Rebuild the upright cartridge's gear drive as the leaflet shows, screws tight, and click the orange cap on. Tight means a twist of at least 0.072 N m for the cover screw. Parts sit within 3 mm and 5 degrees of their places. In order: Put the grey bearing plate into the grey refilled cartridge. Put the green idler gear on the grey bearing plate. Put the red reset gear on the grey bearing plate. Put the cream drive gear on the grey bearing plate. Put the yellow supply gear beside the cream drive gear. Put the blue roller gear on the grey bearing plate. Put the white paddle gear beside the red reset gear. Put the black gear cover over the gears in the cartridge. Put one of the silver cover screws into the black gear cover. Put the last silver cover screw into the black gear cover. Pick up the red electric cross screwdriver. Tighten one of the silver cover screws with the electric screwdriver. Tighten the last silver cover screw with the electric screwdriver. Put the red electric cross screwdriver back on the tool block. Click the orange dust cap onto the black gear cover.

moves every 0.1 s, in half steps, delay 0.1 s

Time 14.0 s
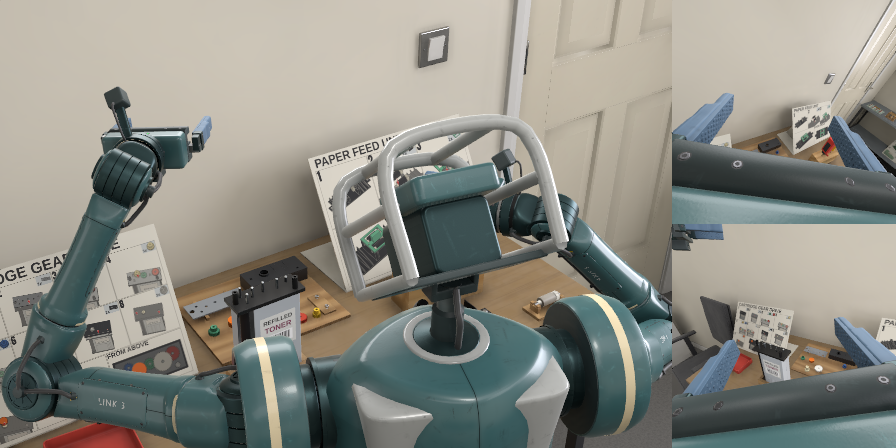C531 R531678565410510543541486590110e632727544 L439646567509511599599493492110e405705489

hold
B500499502
B499497506
B499494513
B498491519
B498488526
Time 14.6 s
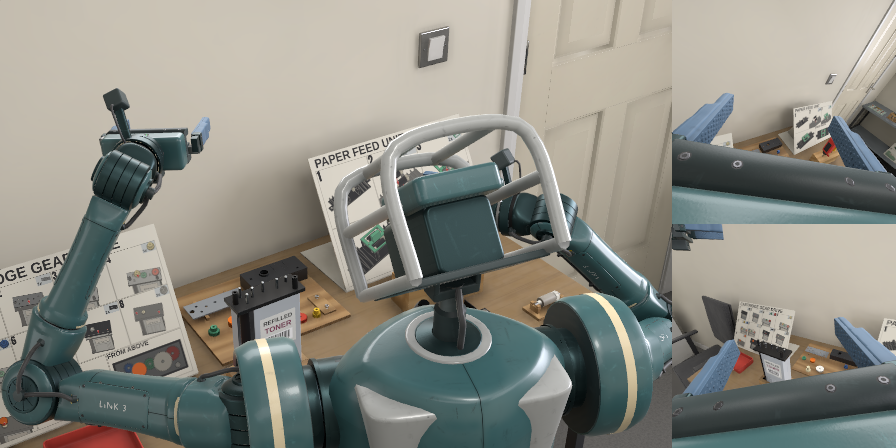C531 R531678565409510541540486591110e632728546 L439646565507511599600493493110e406705486

B497485532
B497483539
B496480544
B496477550
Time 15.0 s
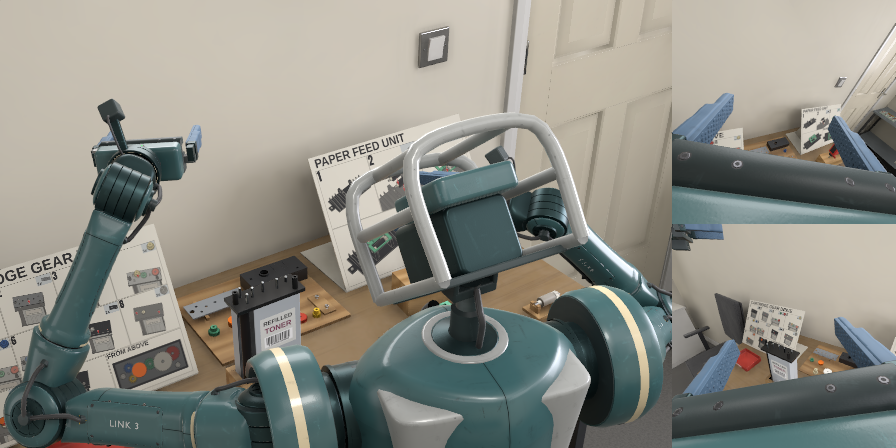C531 R527678564405510531530486594110e629727557 L435646554497511599600493504110e412705470

B495474555
B495472560
B495470565
B495468569
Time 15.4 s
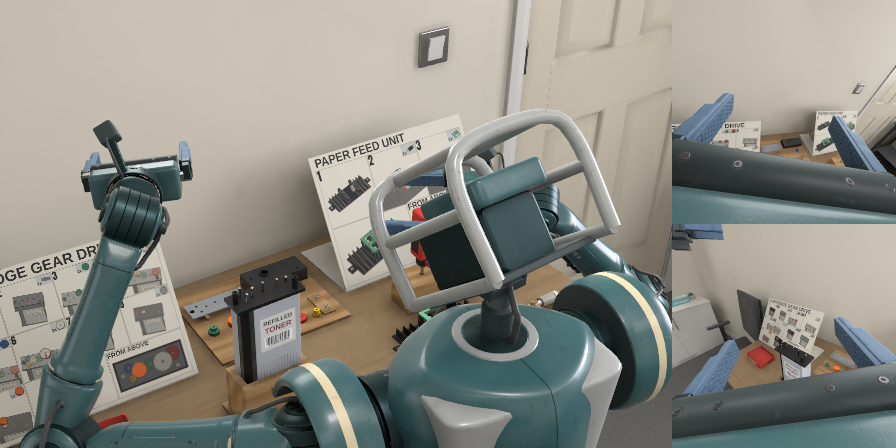C531 R523678562402510518516486598110e625727568 L433646539483511598598493518110e421705455

B495467573
B495465576
B495463580
B494462582
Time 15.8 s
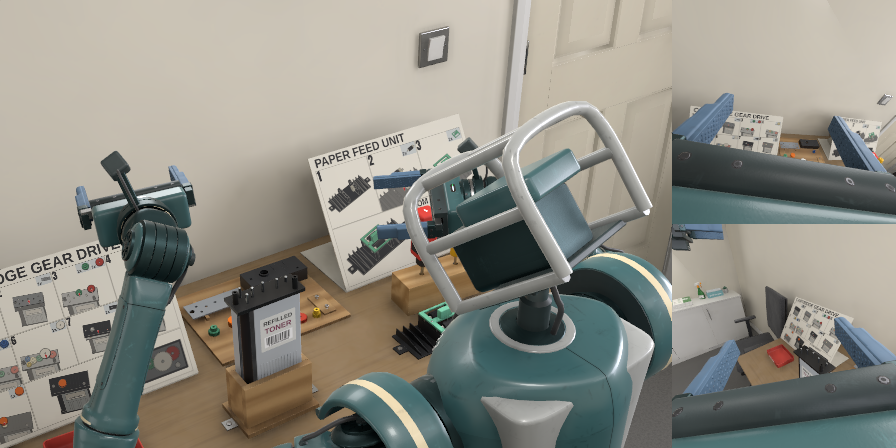C531 R516678558401510496495486599110e615727586 L434646517463511592592493538110e439705432

B494461584
B494460586
B494460588
B494460588
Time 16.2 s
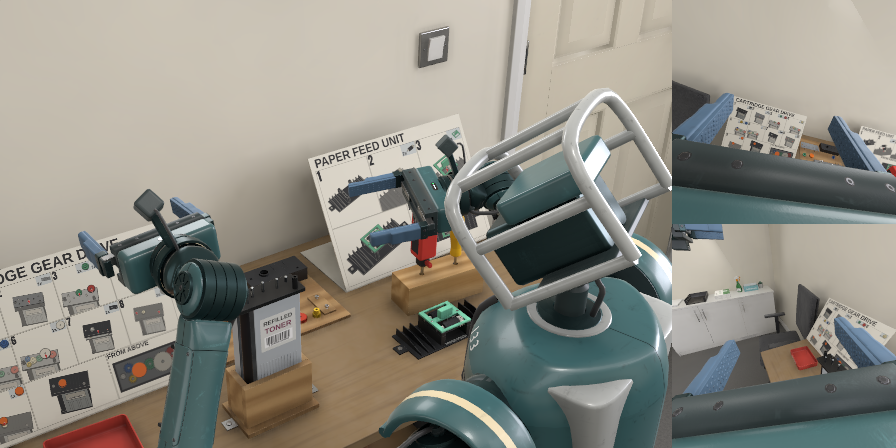C531 R509678551405510469468486594110e594727607 L441646489439511578578493562110e474705407

B495459588
B495459588
B494460587
B494461585
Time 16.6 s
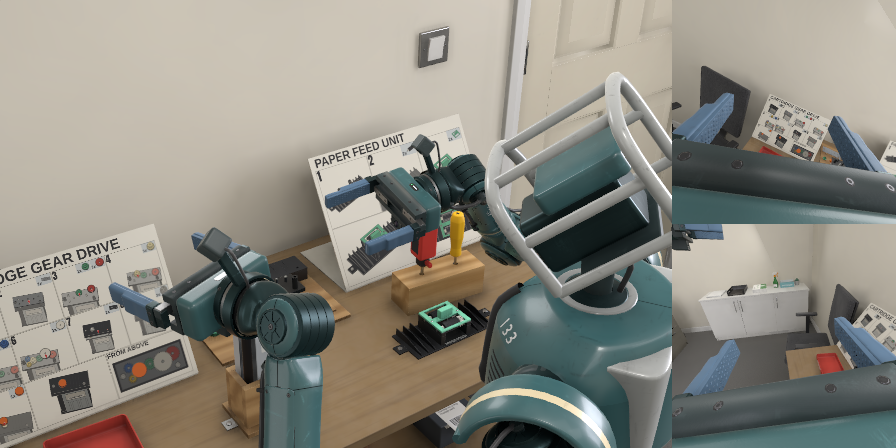C531 R505678544416510446445486582110e573727619 L455646466421511560559493580110e508705395

B494461584
B494462582
B495463579
B495465576
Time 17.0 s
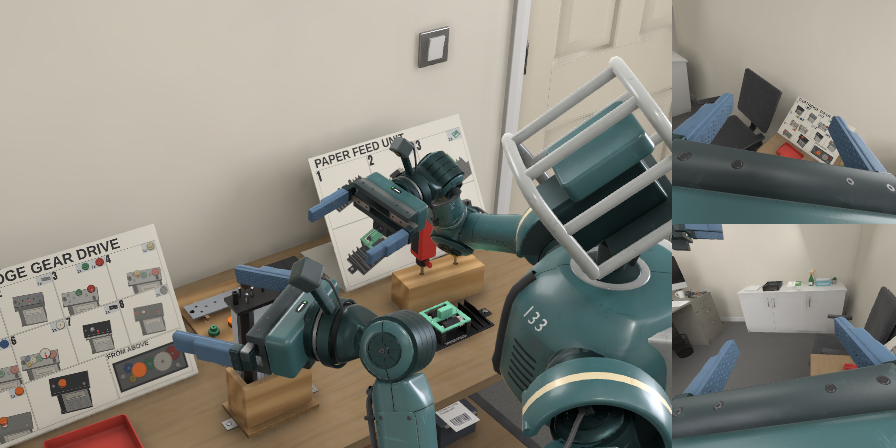C531 R503678536430510429429486569110e556727624 L471646450410511541541493591110e533705392

B495467572
B495469568
B495471564
B495473559
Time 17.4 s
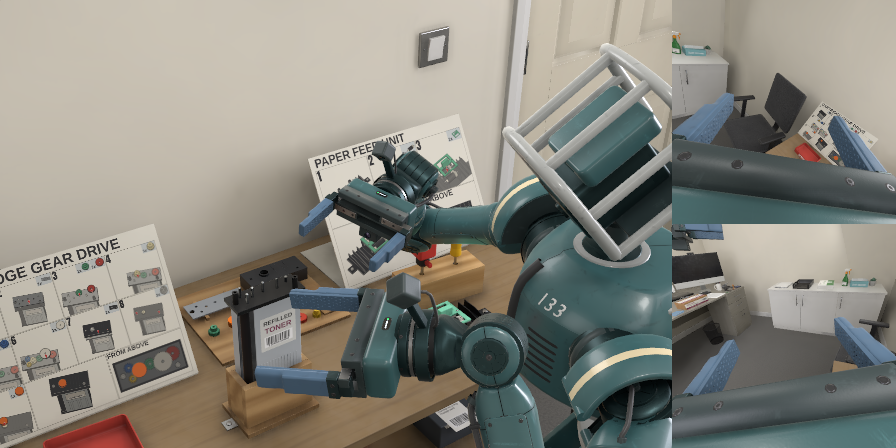C531 R502678529447510416416486552110e535727626 L489646438403511521521493598110e562705394

B495475554
B496478549
B497480543
B497483537
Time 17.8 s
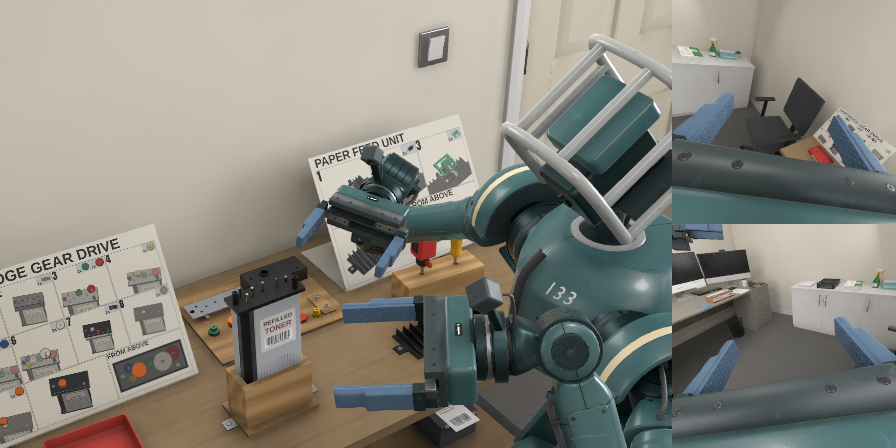C531 R503678523461510408408486538110e520727625 L505646431401511505504493600110e584705400

B497486531
B498489525
B498492518
B499495511
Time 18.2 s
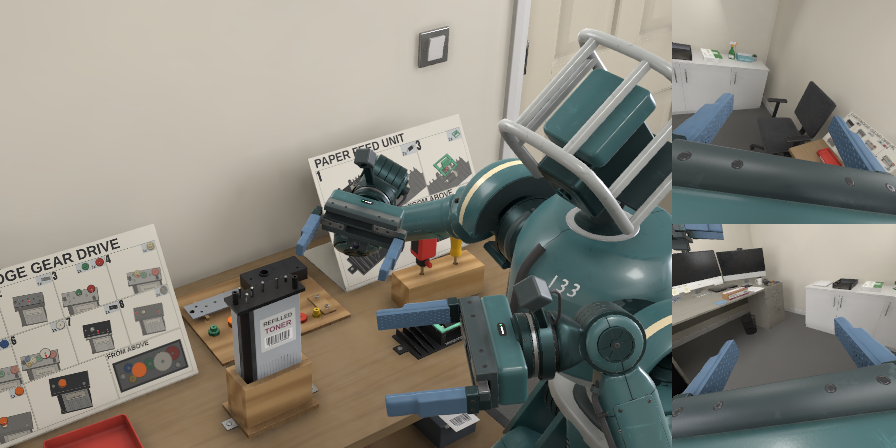C531 R504678520470510405405486529110e511727622 L515646428401511496495493600110e596705405

hold
hold
hold
hold
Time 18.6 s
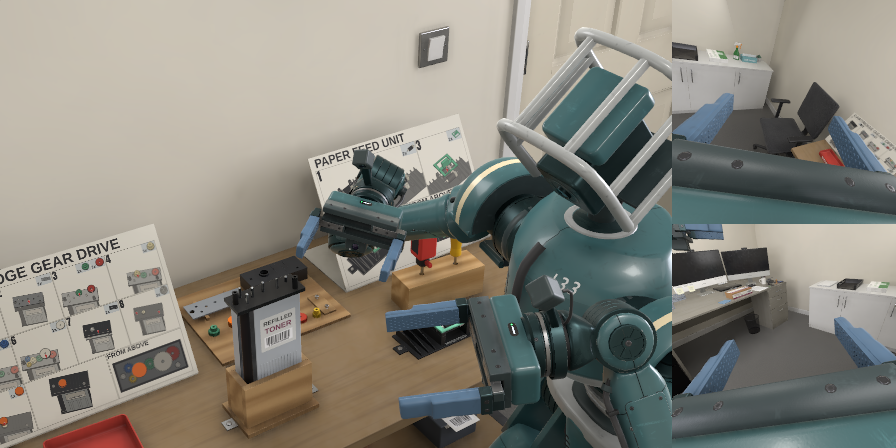C531 R504678519472510405405486527110e509727622 L516646428401511494493493600110e599705406

hold
hold
R496506498504500500500
R492516499512502497500
R484530502522504495500e492470513
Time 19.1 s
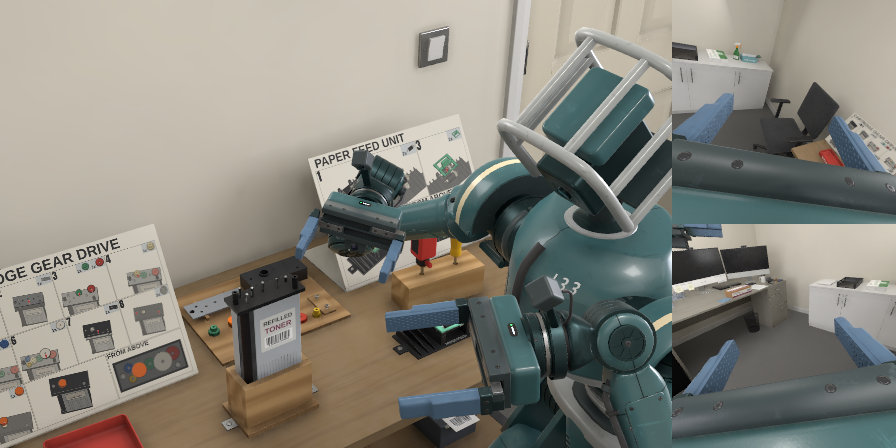C531 R503679519472512405405486527110e509727622 L516646428401511494493493600110e599705406

R474542505529508492500e491454523
R465552514537510491500e493444527
R457558527543514489500e495438529
R449562546549520486500e498434534
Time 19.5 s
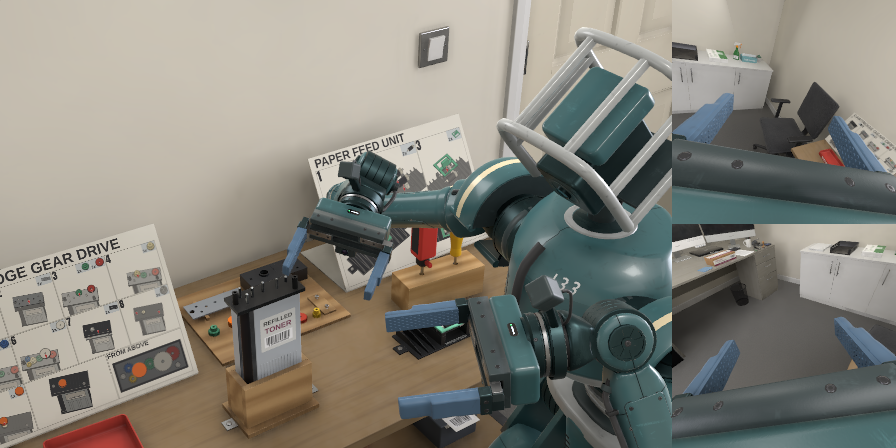C531 R496690522467539414406484530110e507716627 L516646428401511494493493600110e599705406

R442560568550526482500e505430538
R440556590552530480500e516424544
R443548610549534476500e524428545
R449538625545538474500e530436547
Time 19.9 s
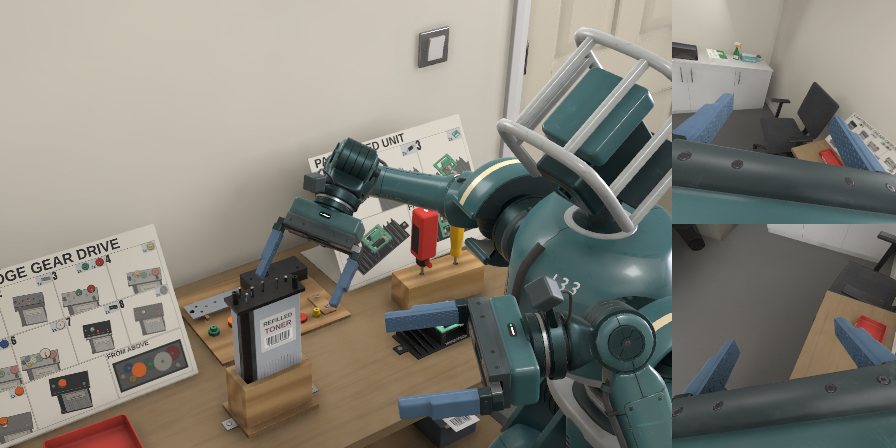C531 R486701536460567438410485541110e509704634 L516646428401511494493493600110e599705406

R460528636541540471500e536444546 Le496504500
R475518640537540469500e542452543
R488512636530538468500e543460539
R501508627522534469500e545476539
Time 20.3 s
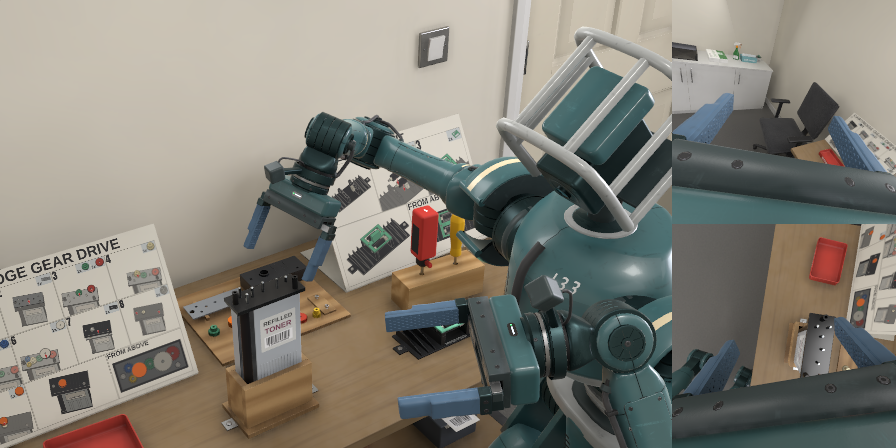C531 R478706565464589471422488561110e516692644 L516646428401511494493493600110e598705406

R510504614516530470500e542482533
R516502595511526472500e538488528
R517500576507522477500e528492519
R517500556506516483500e522500515
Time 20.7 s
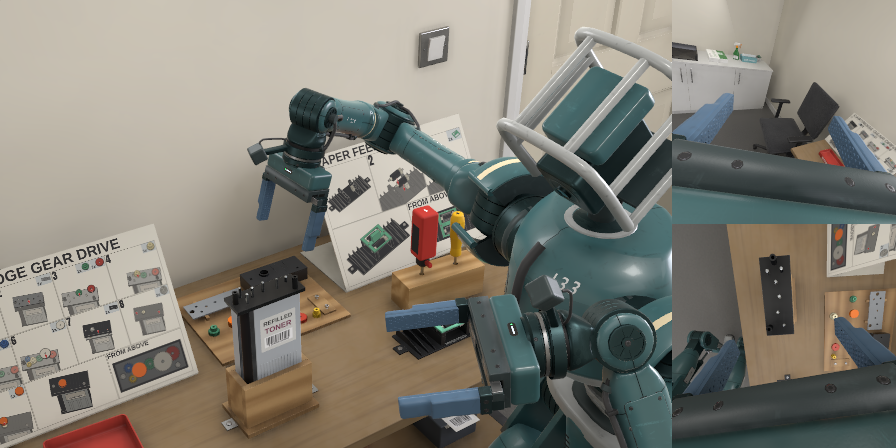C531 R481707587480597486434497575110e526688651 L516646428401511494493493600110e598705406

R513500537505510487500e515498510
R506502519e507502505
Re502502502
hold
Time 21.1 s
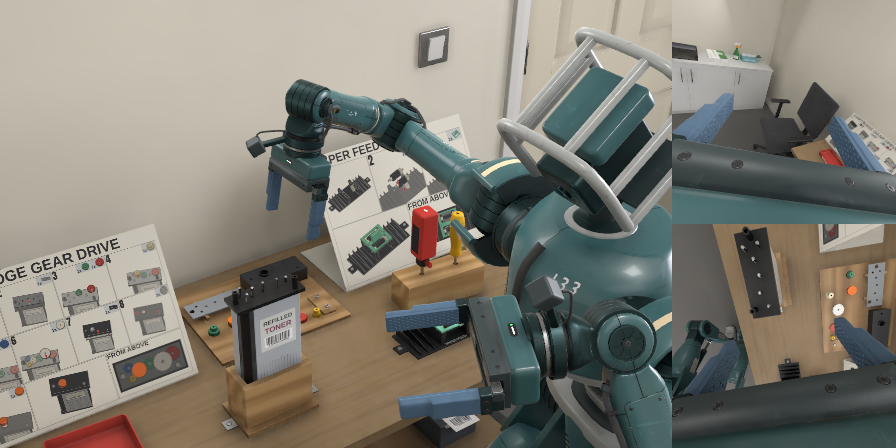C531 R483707594486598489439500579110e529688654 L516646428401511494493493600110e598705406

R500498500500500500500
hold
B503501499
B514503496
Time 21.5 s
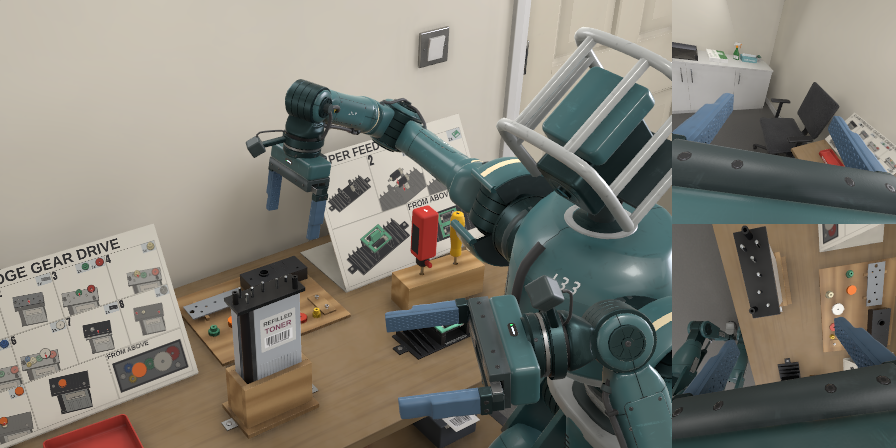C531 R483707594486598489439500579110e529688654 L516646428401511494493493600110e598705406

B528505493
B538506490
B536506491
B523504494
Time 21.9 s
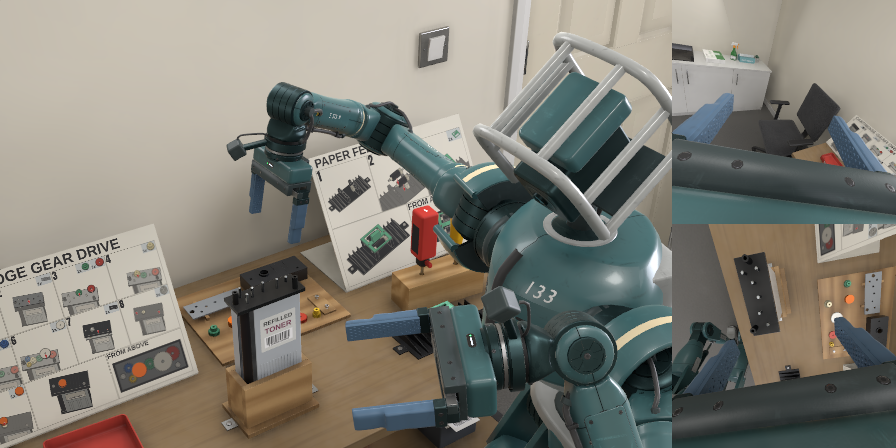C531 R474707591486598490441500581110e523688650 L503646423401511496495493600110e588705401

hold
R506498501
hold
hold
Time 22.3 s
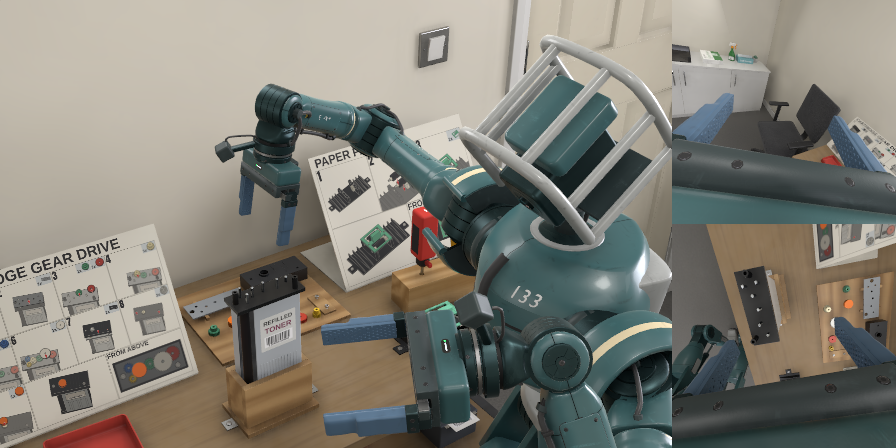C531 R471707590486598490441500581110e519688648 L500646423401511497496493600110e581705398

hold
hold
hold
R510506515500500504500
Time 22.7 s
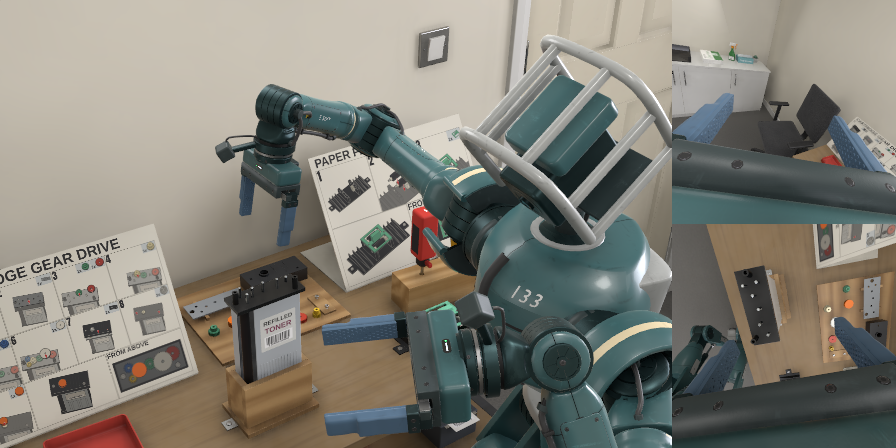C531 R471707590486598490441500581110e519688648 L500646422401511497496493600110e581705398

R518512532503500508497
R521528560506502513500
R516544579510502519494
R501558591513502523500
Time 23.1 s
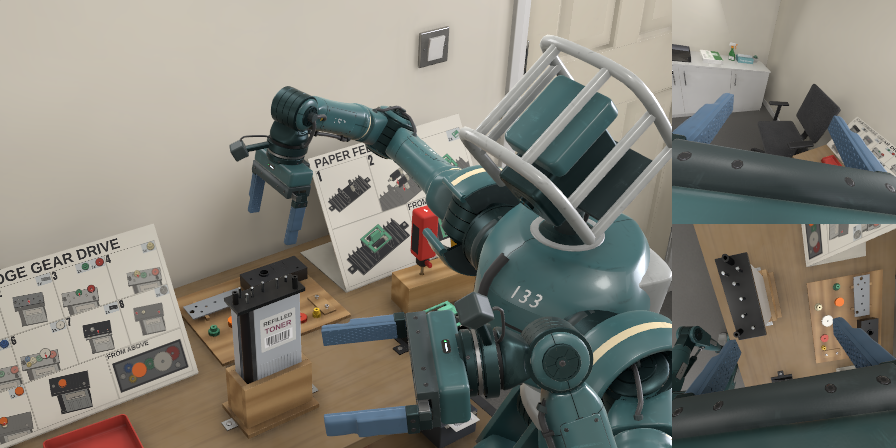C531 R474711598479597493442493581103e527691652 L500646422401511497496493600110e581705398

R483564591515502522495
R470570586516504518500
R464572583516504514493e553514508
R459574580513504508500e537510506
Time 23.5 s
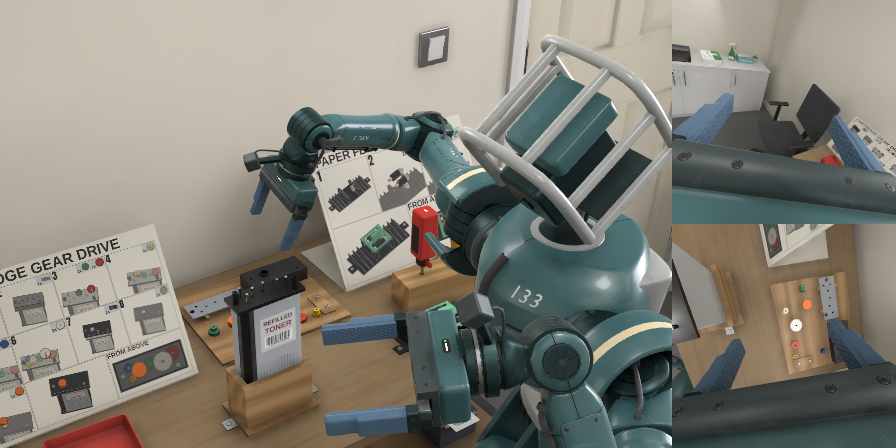C531 R470727619464593505446475581089e548697659 L500646422401511497496493600110e581705398

R457574578511504505495e518504502
R455576574508504499500
R454578570505504493494
R452580566501504488500
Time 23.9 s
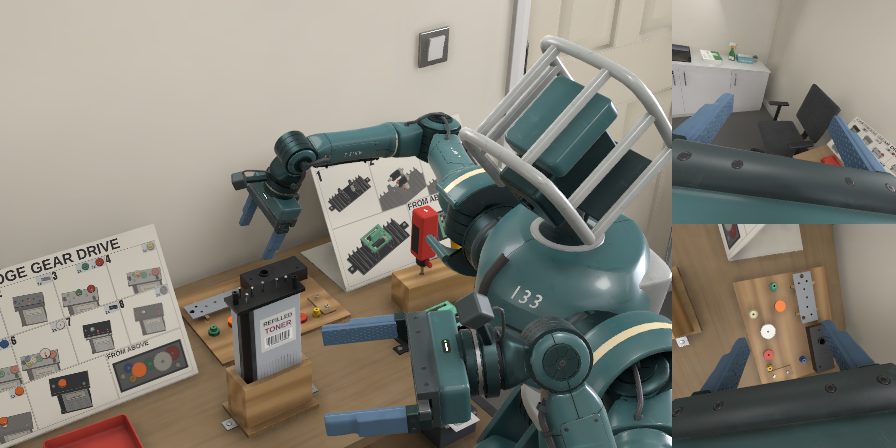C531 R462741633463592511448470580080e550697659 L500646422401511497496493600110e581705398

R451582562498504484494
R451582558493502479500
R450582554491502475495
R448584549489504473500
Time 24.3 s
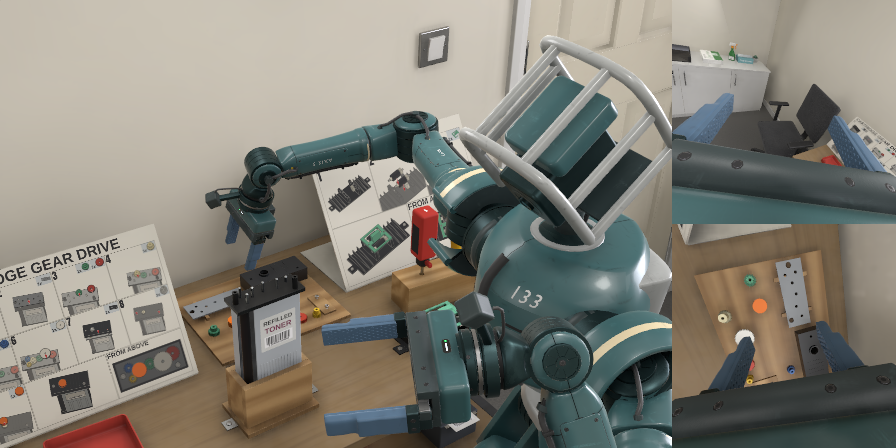C531 R452758646476597509446479582068e540696657 L500646422401511497496493600110e581705398

R449586543489504473500
R451582530489502475500
R458576517491502479500e397522434
R470556506494500487500e425520445
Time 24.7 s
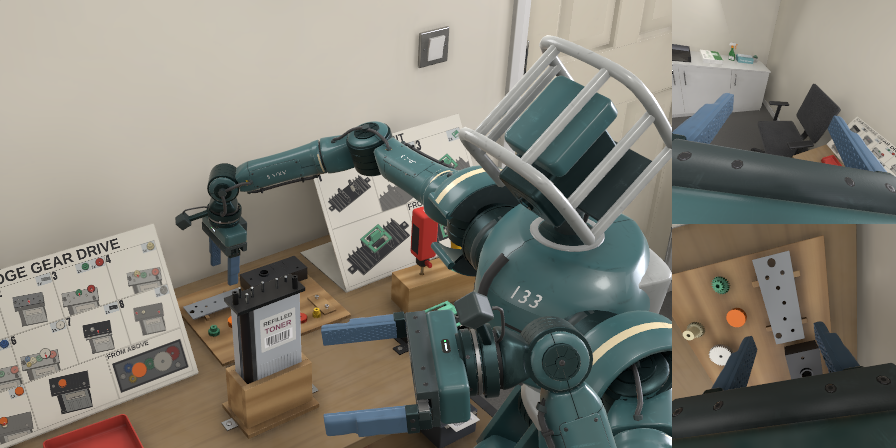C531 R442776655495600502446496584067e519698648 L500646422401511497496493600110e581705398

R482532500497500494500
R494514499
hold
hold
